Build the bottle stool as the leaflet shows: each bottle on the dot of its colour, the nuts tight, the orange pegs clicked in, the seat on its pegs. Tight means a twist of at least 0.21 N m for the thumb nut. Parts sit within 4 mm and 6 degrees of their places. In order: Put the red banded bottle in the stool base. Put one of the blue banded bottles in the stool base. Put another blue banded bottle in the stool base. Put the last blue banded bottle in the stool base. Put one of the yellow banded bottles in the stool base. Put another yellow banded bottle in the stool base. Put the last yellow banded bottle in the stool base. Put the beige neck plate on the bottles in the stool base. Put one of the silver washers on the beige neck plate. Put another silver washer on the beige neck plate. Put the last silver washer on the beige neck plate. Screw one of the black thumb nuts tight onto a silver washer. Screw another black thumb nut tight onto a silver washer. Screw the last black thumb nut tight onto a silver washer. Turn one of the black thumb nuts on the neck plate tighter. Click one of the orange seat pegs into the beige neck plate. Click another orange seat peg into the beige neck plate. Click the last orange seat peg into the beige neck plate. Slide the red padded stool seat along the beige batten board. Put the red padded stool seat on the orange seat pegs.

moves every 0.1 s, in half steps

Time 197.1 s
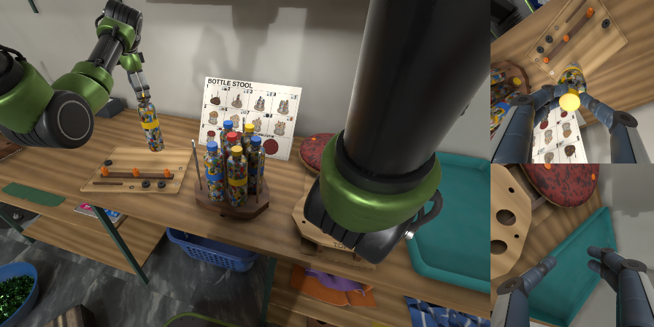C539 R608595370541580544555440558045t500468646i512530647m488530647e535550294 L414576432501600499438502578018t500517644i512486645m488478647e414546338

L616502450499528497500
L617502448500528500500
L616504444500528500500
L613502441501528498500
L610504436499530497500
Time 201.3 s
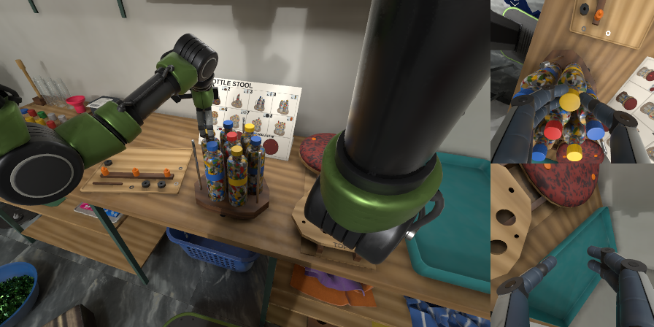C539 R608595370541580544555440558045t500468646i512530647m488530647e535550294 L472587397500600498488502599018t500517644i512486645m488478647e421552315

L497462497
L497472497
hold
hold
hold
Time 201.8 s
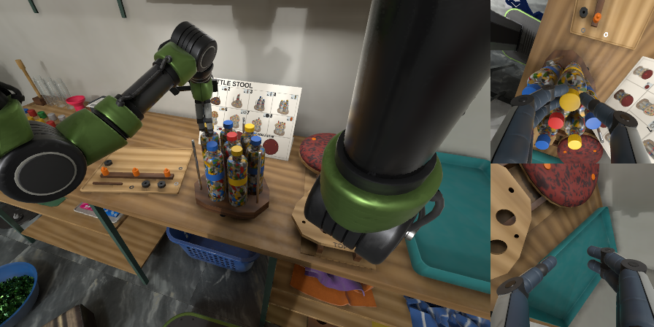C539 R608595370541580544555440558045t500468646i512530647m488530647e535550294 L472583397500600498488502599018t500517644i512486645m488479647e421552316

hold
L498510499
L500524500
L499534497
L499534497
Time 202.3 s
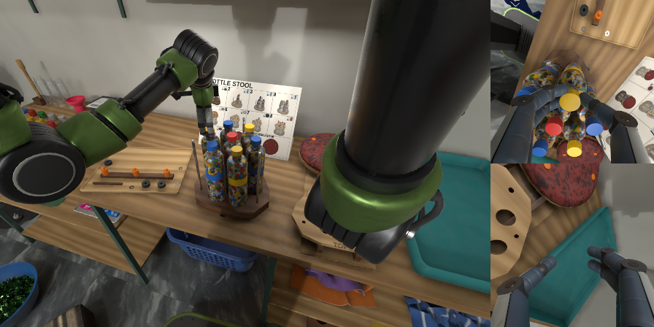C539 R608595370541580544555440558045t500468646i512530647m488530647e535550294 L472587397500600498488502599018t500517644i512486645m488479647e421552316

L499522497
hold
L497504497
hold
hold
L497490497
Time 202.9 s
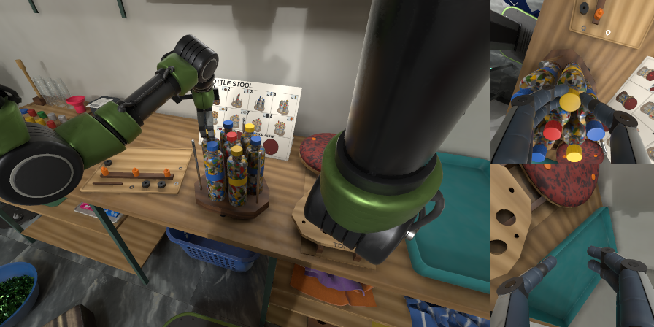C539 R608595370541580544555440558045t500468646i512530647m488530647e535550294 L472588397501600499488502599018t500518644i512486644m488479647e421552315

L497476497m500533483
L498464499
L498462499
L497472497
L497484497
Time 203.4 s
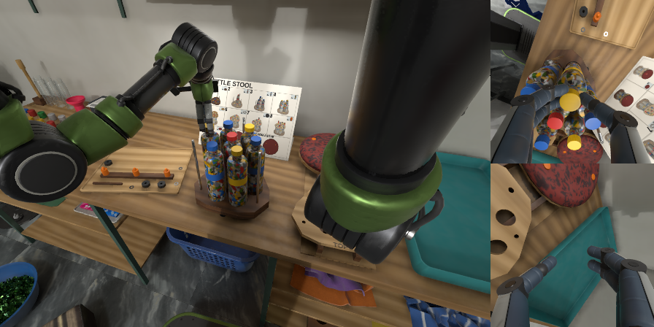C539 R608595370541580544555440558045t500468646i512530647m488530647e535550294 L472583397500600498488502599018t500518644i512486645m488479646e422552316

hold
hold
hold
L502506501
L504516499
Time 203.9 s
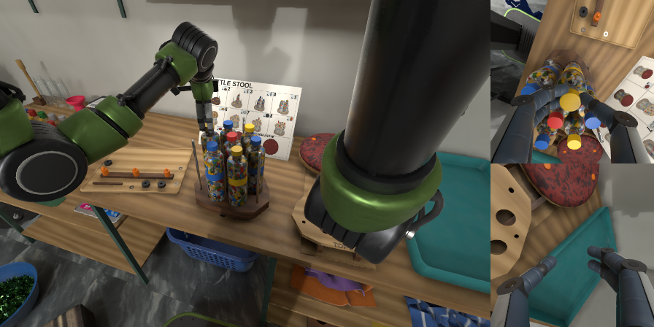C539 R608595370541580544555440558045t500468646i512530647m488530647e535550294 L472583398500600498488502599018t500518644i512486645m488479646e422552316

L504522499
L501524498
L499524497
L498522499
L498516499
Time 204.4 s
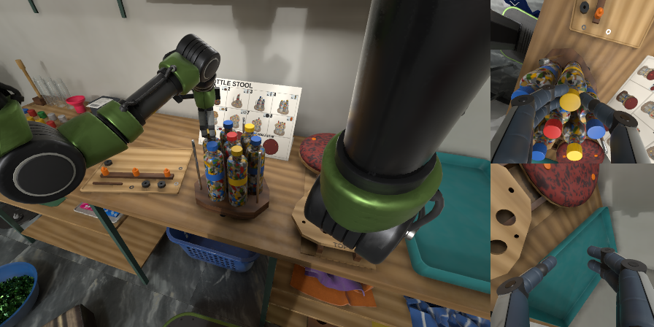C539 R608595370541580544555440558045t500468646i512530647m488530647e535550294 L473588398500600498488502599018t500518644i512486644m488479646e421552316

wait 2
L497504497
hold
L497502497
L499490497
L499478497
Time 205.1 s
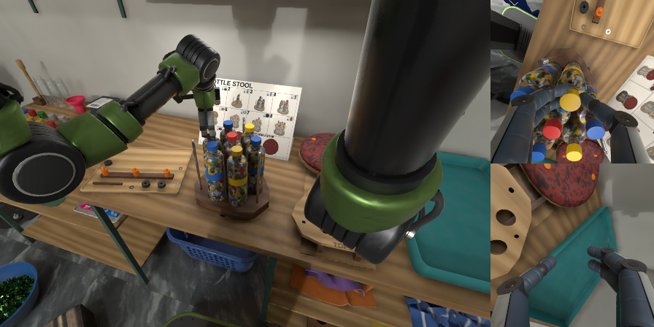C539 R608595370541580544555440558045t500468646i512530647m488530647e535550294 L473588398500600498488502599018t500518644i512486644m488479646e421552316

L499466497
L497462497
L497472497
hold
hold
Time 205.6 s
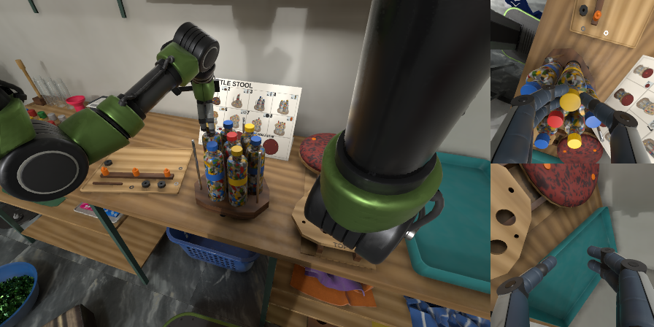C539 R608595370541580544555440558045t500468646i512530647m488530647e535550294 L473583397500600498488502599018t500518644i512487644m488479646e422552317

L498496499
hold
hold
hold
L490504497
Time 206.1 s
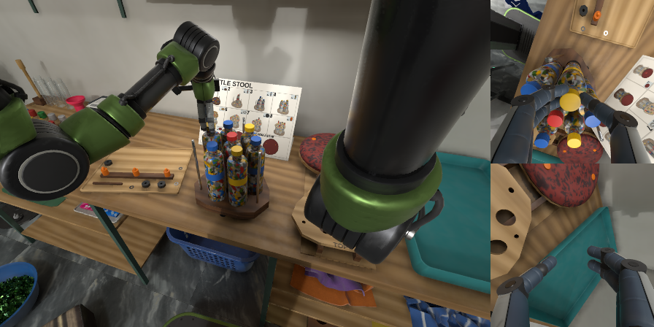C539 R608595370541580544555440558045t500468646i512530647m488530647e535550294 L473583398500600498488502599018t500518644i512487644m488479646e422552317

L482510497
L484518497
L490524497
L496526499
L497526497t500473488m500534482
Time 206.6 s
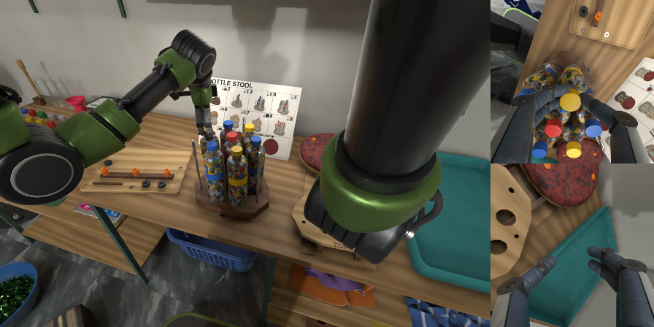C539 R608595370541580544555440558045t500468646i512530647m488530647e535550294 L471587398500600498488502599018t500518644i512486644m488479646e421552315

L497516497
hold
L497504497
hold
hold
L497490497
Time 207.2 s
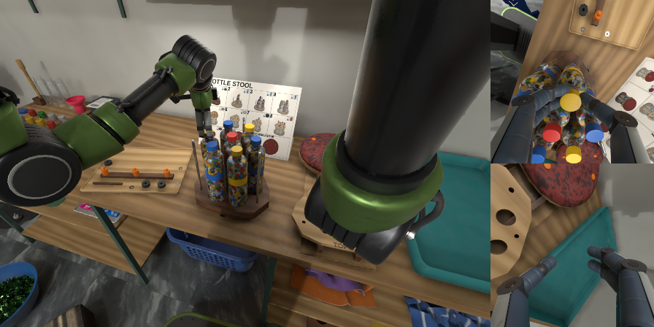C539 R608595370541580544555440558045t500468646i512530647m488530647e535550294 L471589398501600499488501599018t500518644i512487644m488479646e420552315

L497476497
L499464497
L499462497
L499472497
hold
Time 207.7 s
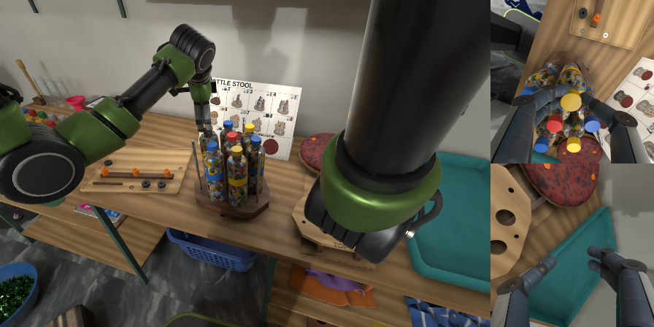C539 R608595370541580544555440558045t500468646i512530647m488530647e535550294 L471583397500600499488501599018t500519645i512487644m488480646e421552316

hold
hold
hold
L501502509
L503508518
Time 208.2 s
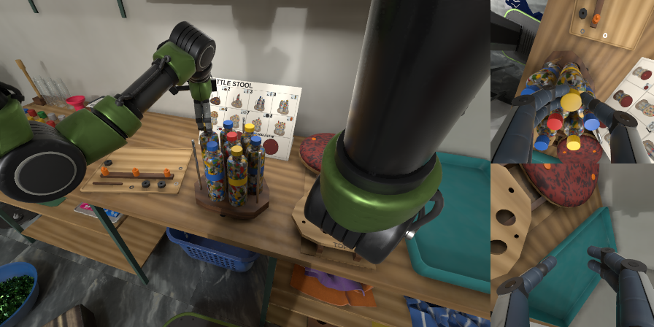C539 R608595370541580544555440558045t500468646i512530647m488530647e535550294 L471583398500600498488502599018t500519645i512487644m488480646e421552316

L503516518
L501524511t500471486i500516493m500532483
L499528504
L498528499
L497518497
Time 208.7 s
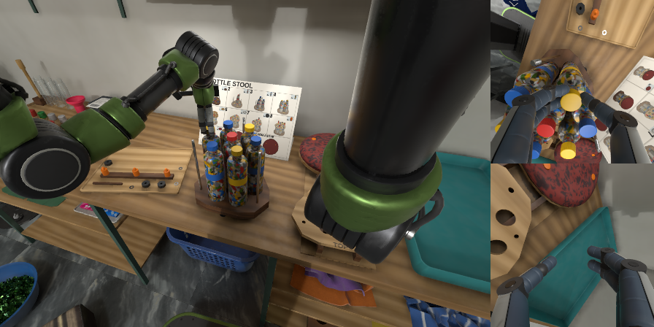C539 R608595370541580544555440558045t500468646i512530647m488530647e535550294 L472588401500600498488502599018t500519645i512487644m488480646e422551317

hold
hold
hold
hold
L496492499
